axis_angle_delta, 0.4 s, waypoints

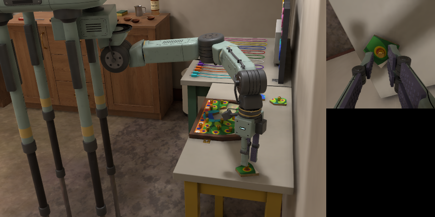R 651 -428 52, 0 0 -100, 59 81 0, 24. Base. Camera 447 -1404 707, -4 90 -44, 100 2 -5

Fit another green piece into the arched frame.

position: 0.0 0.0 -2.0
